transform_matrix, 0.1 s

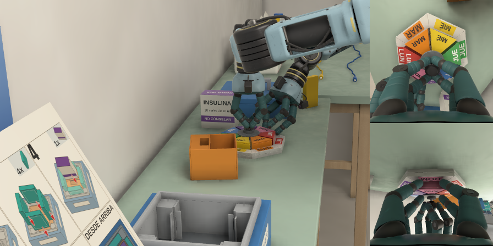R 516 5 43, 13 67 -73, -98 19 0, 30, tips 19 -23 131, 19 23 131, -19 23 131, -19 -23 131. L 529 73 66, 0 0 -100, 82 58 0, 0, tips 20 6 129, 19 -8 129, -19 -5 128, -19 7 129. Base. Camera -383 1301 545, 65 -70 -30, -74 -67 -4
right matrix: -0.140 -0.982 0.130 0.516 -0.717 0.191 0.671 0.005 -0.683 0.000 -0.730 0.043; gripper: 0.030; thumb: 0.019 -0.023 0.131; index: 0.019 0.023 0.131; middle: -0.019 0.023 0.131; ring: -0.019 -0.023 0.131
left matrix: -0.577 0.817 0.000 0.529 0.817 0.577 0.000 0.073 0.000 0.000 -1.000 0.066; gripper: 0.000; thumb: 0.020 0.006 0.129; index: 0.019 -0.008 0.129; middle: -0.019 -0.005 0.128; ring: -0.019 0.007 0.129
base: 0.000 0.000 0.000

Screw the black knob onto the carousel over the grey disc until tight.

right matrix: -0.140 -0.981 0.132 0.516 -0.717 0.192 0.670 0.005 -0.683 -0.001 -0.730 0.040; gripper: 0.031; thumb: 0.019 -0.024 0.131; ring: -0.019 -0.023 0.132
left matrix: 0.066 0.998 -0.001 0.528 0.998 -0.066 0.001 0.074 0.000 -0.001 -1.000 0.066; thumb: 0.019 0.000 0.126; index: 0.019 0.003 0.124; middle: -0.019 0.003 0.124; ring: -0.019 -0.003 0.124
